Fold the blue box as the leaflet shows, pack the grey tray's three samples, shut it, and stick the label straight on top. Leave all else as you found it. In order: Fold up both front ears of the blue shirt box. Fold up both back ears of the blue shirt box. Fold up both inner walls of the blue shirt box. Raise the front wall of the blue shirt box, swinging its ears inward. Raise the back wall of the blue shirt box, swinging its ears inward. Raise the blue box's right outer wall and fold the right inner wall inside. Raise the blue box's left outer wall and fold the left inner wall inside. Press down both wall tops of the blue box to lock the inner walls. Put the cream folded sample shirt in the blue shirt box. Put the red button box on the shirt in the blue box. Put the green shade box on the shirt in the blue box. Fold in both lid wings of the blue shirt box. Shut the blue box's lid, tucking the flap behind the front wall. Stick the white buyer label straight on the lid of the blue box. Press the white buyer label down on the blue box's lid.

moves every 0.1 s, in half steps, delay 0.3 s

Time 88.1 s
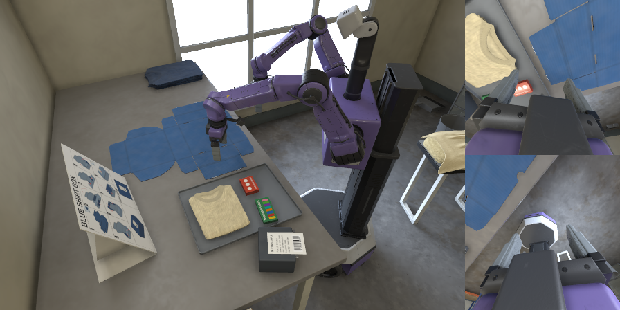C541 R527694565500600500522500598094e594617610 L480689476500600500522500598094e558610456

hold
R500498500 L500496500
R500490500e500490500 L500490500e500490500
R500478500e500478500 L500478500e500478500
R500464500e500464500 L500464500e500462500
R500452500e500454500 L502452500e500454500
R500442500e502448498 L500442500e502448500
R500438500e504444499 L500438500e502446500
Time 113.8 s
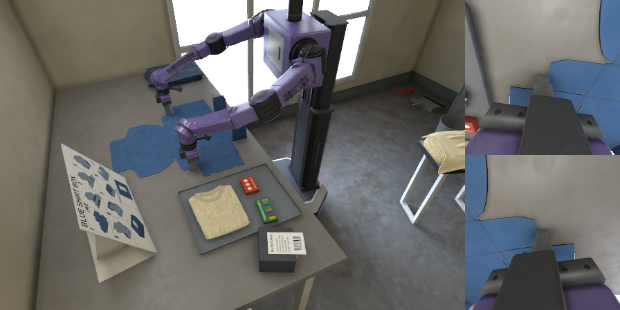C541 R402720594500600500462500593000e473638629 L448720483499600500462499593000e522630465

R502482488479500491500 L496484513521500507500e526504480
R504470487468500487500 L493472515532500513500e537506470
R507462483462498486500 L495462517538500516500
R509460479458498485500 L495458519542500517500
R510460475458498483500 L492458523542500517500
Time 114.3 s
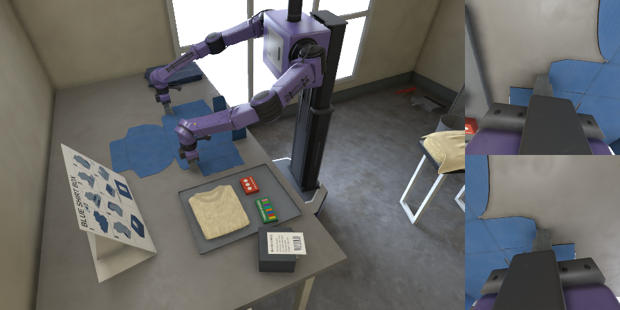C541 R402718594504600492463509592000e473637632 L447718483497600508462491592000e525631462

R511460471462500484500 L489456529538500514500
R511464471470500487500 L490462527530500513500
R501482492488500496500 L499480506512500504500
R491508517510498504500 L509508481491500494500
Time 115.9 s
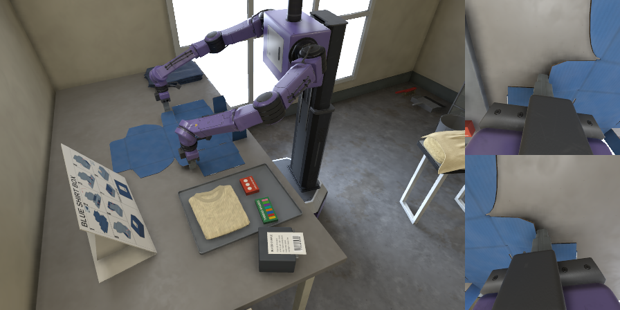C541 R403715592508598481463521591000e473637633 L447716485492598520463479590000e528631460

R528454430488498496500e497494528 L470452570511500506500
R531462424e496490510 L467462580502500500500
R534476416506500503500e495488493 L468476586492500497500
R536486413517500507500e496486475 L466486586483500493500
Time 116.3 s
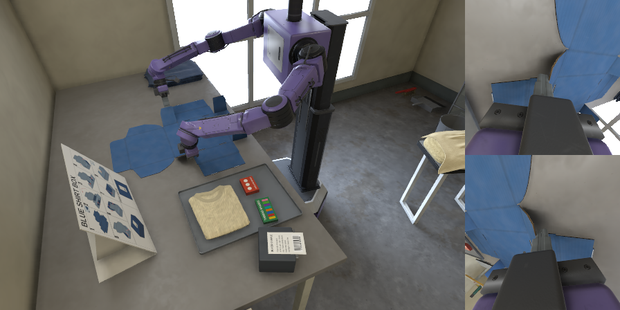C541 R406706584516591462465541584000e473636637 L443706493484591538465458584000e531631458

R536504413527500510500 L466506586473500490500
R536522417531500511500 L464520583469500489500
R531542424532500513500 L469540576468500487500
R524556437532500513500 L474554563468500487500
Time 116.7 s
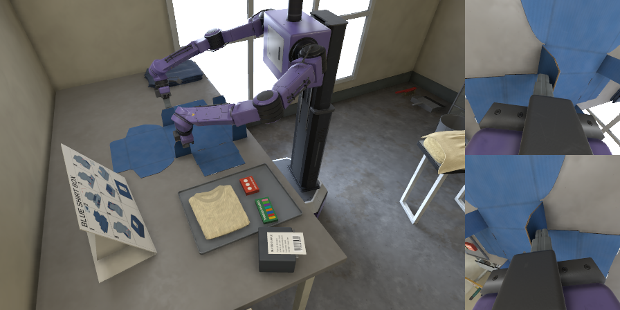C541 R412704570513594469464534587000e472634634 L438703507487594532464466587000e522629465

R518560454534500514500 L483560544466500486500e441520600
R513556472534500514500 L487556528465500488500e452524594
R507542485526500512500 L493542515471500491500
R503526494517500509500 L497526508483500495500
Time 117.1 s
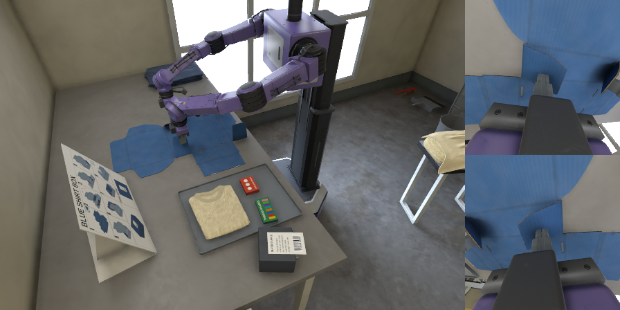C541 R417712558506599487462514592000e474635619 L433711519495599513462486592000e509630481

hold
R500498502502500500500 L502498500
R497476506492500497500 L503474494508500503500
R494448513485500493500 L506448487515500507500
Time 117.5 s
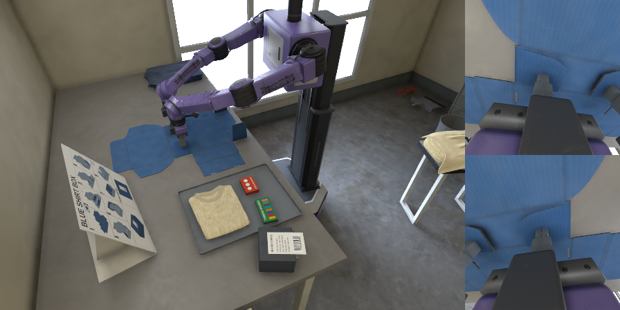C541 R418717556500600500462500593000e478637609 L432717521499600500462499593000e505632491

R487422530485500493500 L511422469517500507500
R485410544e470458584 L519410457510500504500e532456426
R481400556504500501500e475452565 L523400447496500497500e525448443
R479400555515500507500e484450548 L523400445485500492500e516446462
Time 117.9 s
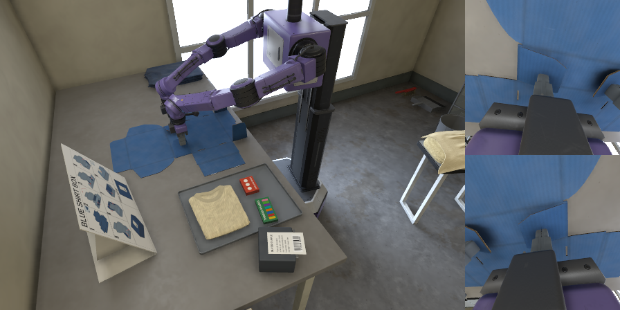C541 R417710558502600494462506592000e474633617 L433710519497600506462493592000e508628483

R483424540 L517426460485500492500
R491460521510500504500 L509460479
L503488492496500497500
hold
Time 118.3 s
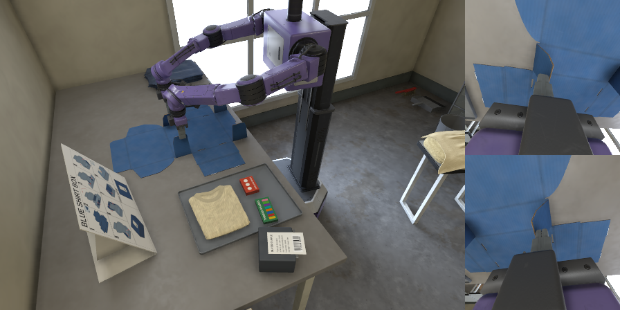C541 R413694567500600499462501593000e471625627 L436694510499600502462498592000e512619475

hold
R502500500
L502500502
hold
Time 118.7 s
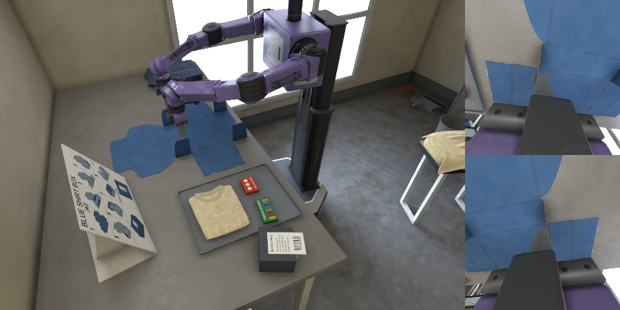C541 R413693567500600500462500593000e471624627 L437693509500600501462499592000e512618475

R505494521 L518494491
R516480561 L551482470500502500500
R529480610 L590480442
R538496650500502500500e512486666 L627496417e606488394
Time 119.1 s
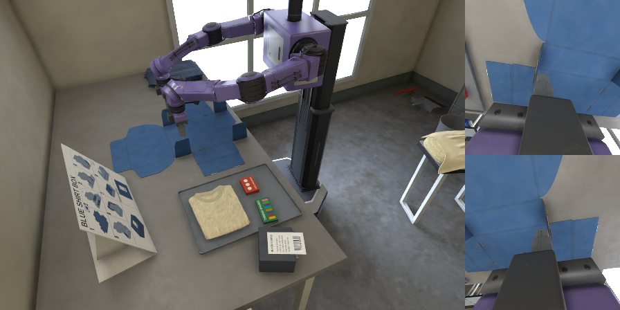C541 R413693568500600500462500593000e471624628 L437693509500600500462500593000e512618475

R541528675e529506671 L646528400e630504387
R532562688498502498500e547524662 L652562387502500500500e643524395
R527586685497500495500e556532641 L644588384e645532416
R525602672e560536617 L637604393502500498500
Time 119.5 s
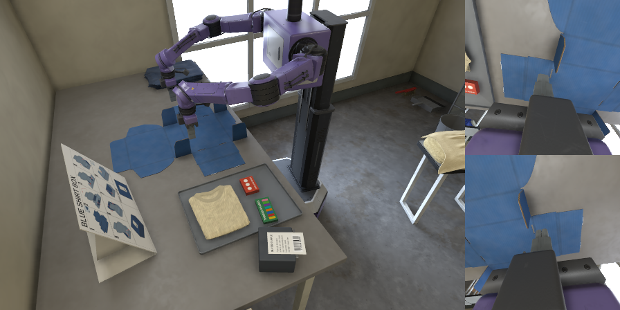C541 R418692589499600500463500593000e472621652 L455692498499600500463499593000e527616459

R526604642 L617606414
R522600599 L584600445
R515584555 L549584472
R509564522 L520562491
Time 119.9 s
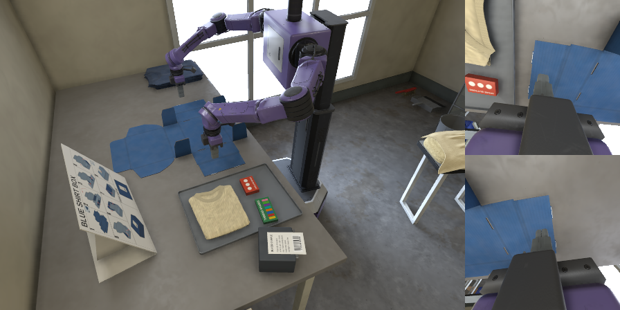C541 R422707618501600498463502593000e481627674 L478708480499600502463498593000e550621447

R504540501 L504540503
R506520489 L496520510
R507506485 L495506515
R507504483 L495504519
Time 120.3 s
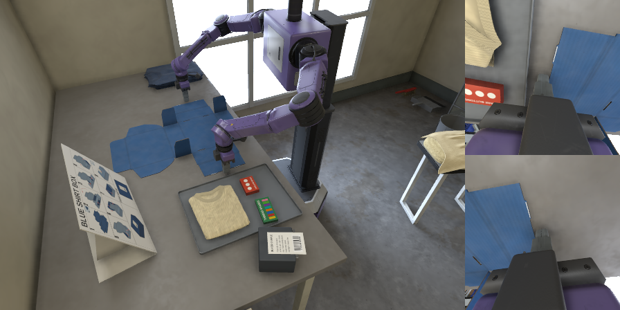C541 R424719625501600498463502593000e483631676 L484720476499600501463498593000e552624447

R505504485500500500500 L493506519
R504504488
hold
hold
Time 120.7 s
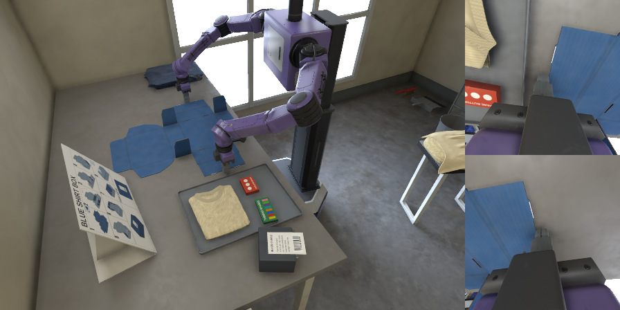C541 R425720623500600499463501593000e482631675 L484720478500600500463500593000e551624447

R502494490489498494500 L494494511513500504500
R502482490479500491500 L494484513521500509500
R504468487469500489500 L493470515530500513500
R507458483465500488500e516500525 L493458517534500514500
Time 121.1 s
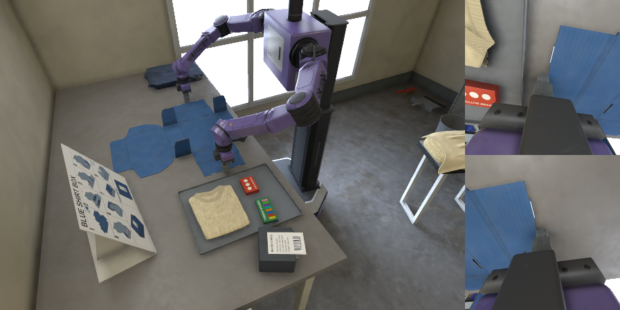C541 R425720623500600499463501593000e482631675 L484720478500600501463499593000e551624447

R510454477464500486500e515502521 L493452521536500514500
R511454471464498486500e514504516 L490452527536500514500
R512458465468498487500 L487456532532500513500
R514462462472498487500 L486460536529500511500
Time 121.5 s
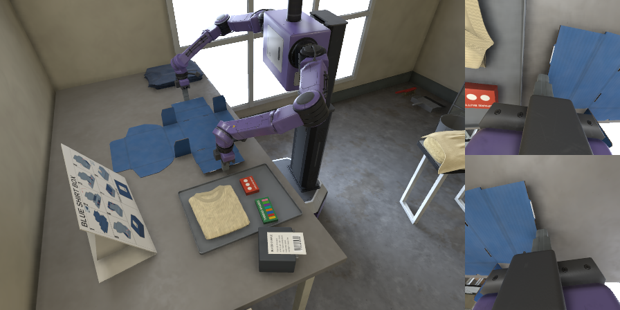C541 R426714623507598482464519591000e485630679 L483714479493598518464481591000e558623445

R515466458475500490500 L483464542525500510500
R515472460481500493500 L485470540521500507500
R504486488494500497500 L496484512506500503500
R491496521510500504500 L510498473490500496500
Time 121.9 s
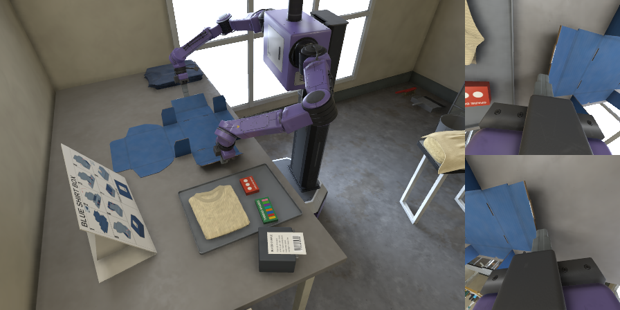C541 R427707619513593467465536587000e486630681 L482707483486593533465464587000e563622445

R487480530527500510500 L518510450477500490500
R493460517536500514500 L519516448472500487500
R507460485536500514500e487476490 L515522460472500487500e488506502
R517484458531500511500 L511528471473500490500
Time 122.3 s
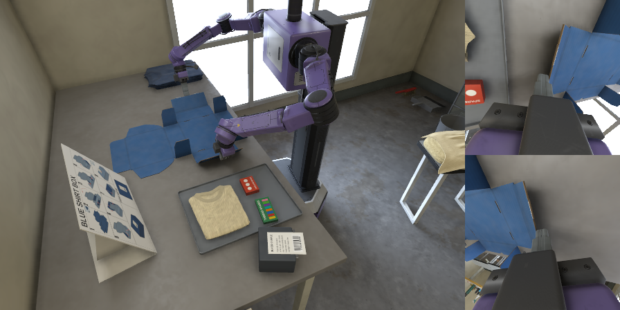C541 R427705619513594469465534587000e487628681 L482706482487594532465466587000e564621444

R524506439525500510500 L507530485479500493500
R525516433521500509500 L501526492485500495500
R525528435519500507500 L501516496490500496500
R526540439515500505500
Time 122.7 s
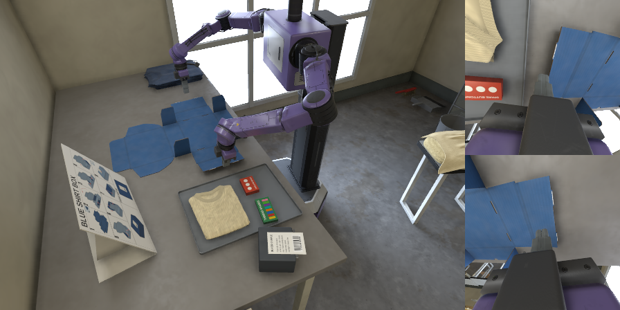C541 R429701614505599487463514592000e484625678 L484710476493598517463482591000e562622445

R523548443513500504500e475518451
R520548449509500506500e481524456
R516534464
R509518481
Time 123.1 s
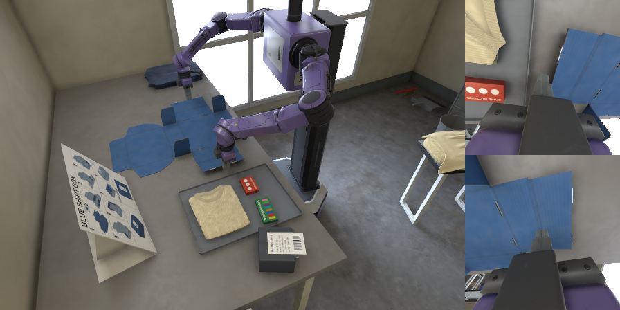C541 R433707603501600498463502593000e479626670 L484712476495599513463486592000e560622445

hold
R500500500500500500500 L502500502
hold
hold
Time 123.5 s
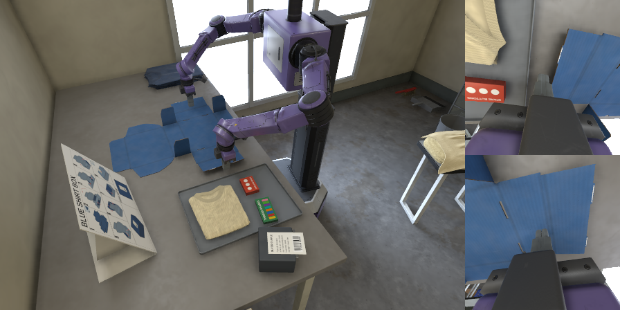C541 R435711599500600500463500593000e477628667 L484712476495599513463486592000e560622445

R498520502 L497508504496500499500
R496538501 L496518510492500497500
R496548501 L494530511488500496500
R498542500 L496538510487500494500
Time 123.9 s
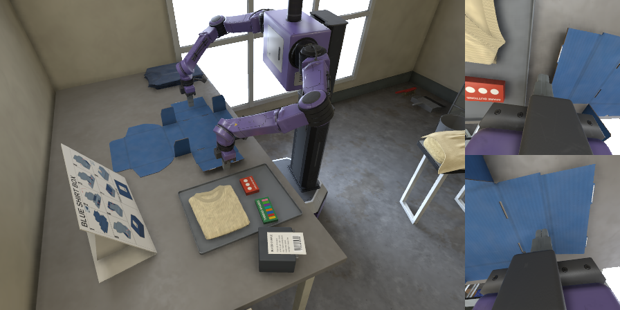C541 R435711599500600500463500593000e477628666 L485712476495599513463486592000e560622445

R498532500 L497532508488500496500
R502526500 L497522508490500496500
L496512512
L493504517500500500500
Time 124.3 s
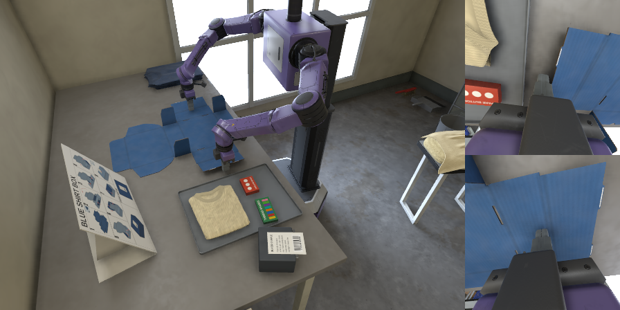C541 R434719599500600500463500593000e477631664 L484718478498600506463494593000e554624446

L493490519523500508500
L491472519546500518500
L490454523559500524500
L485446530557500523500
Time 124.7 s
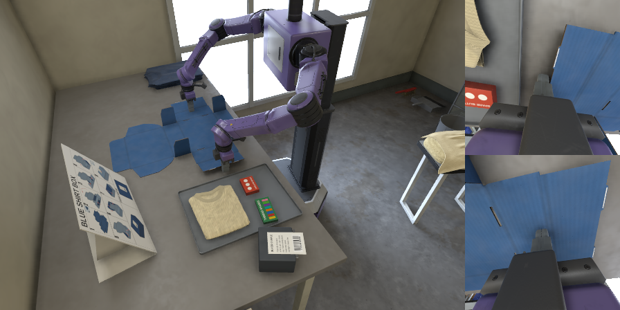C541 R434719599500600500463500593000e477631664 L483719480498600506463494593000e552624447

L481444542540500517500
L476450551
L472458562
L470470570498500500500e469502505
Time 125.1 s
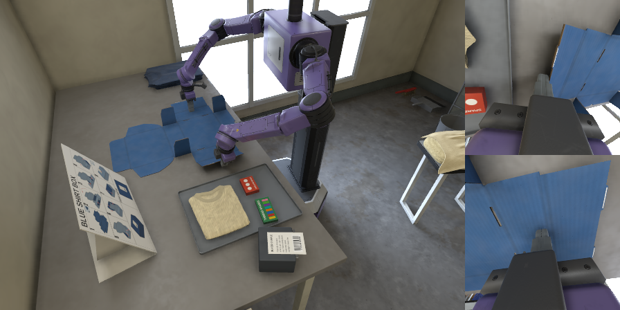C541 R434719599499600500463500593000e477631664 L481711484485592537466461585000e562623445

L469484578488500496500
L467500580477500490500
L466518584470500487500
L467536578464500486500
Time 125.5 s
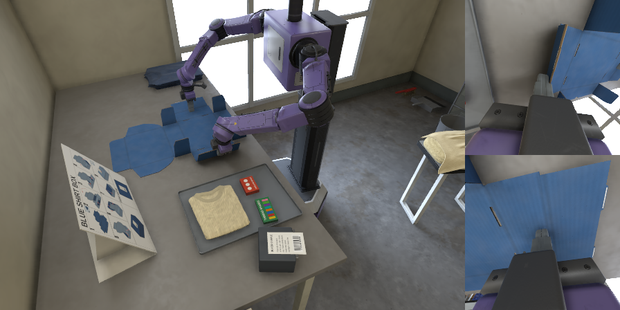C541 R434719600499600500463499593000e477631664 L477705494484591538466459585000e558623446

L474552563458500483500
L480552545456500483500e389510561
Re502512500 L493520517471500489500e440500535
L504476490490500496500e500486498
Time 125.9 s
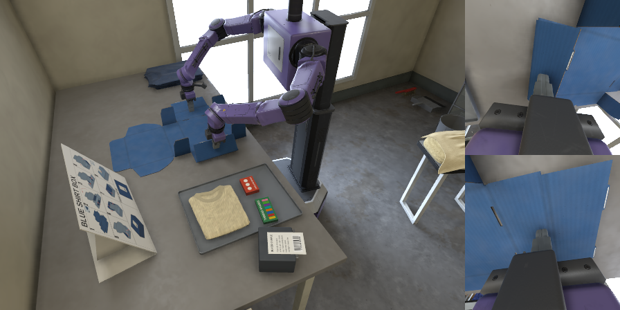C541 R434719600500600500463500593000e477631664 L472709507492598520464479591000e539623452

L515452458506500503500e554482466
L525454435512500504500
L529492424
R500506500 L526530427
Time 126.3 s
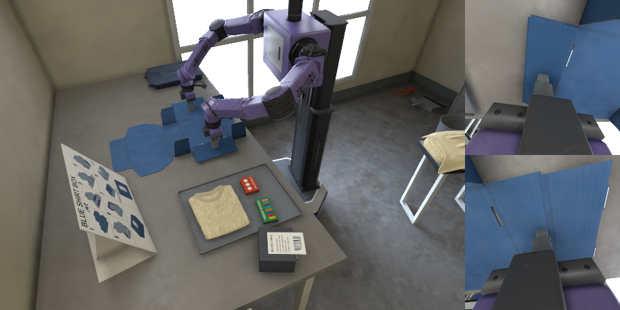C541 R434719600500600500463500593000e477632664 L472708508496599509463490592000e535622454

R497482508 L516568450
R492452523 L506584477
R474426561496500497500e518466552 L500570500
R461424601492500497500e533470572 L496544512
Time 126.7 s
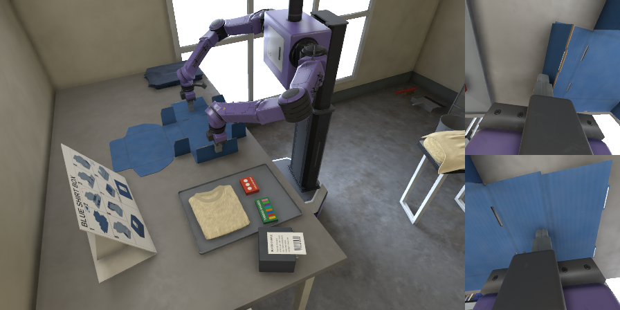C541 R434719600500600500463500593000e477632664 L476710496495599513463486592000e545622449

R448456633489500494500e542486576 L496516512
R444492643487500494500
R459512605
R475510557494500497500
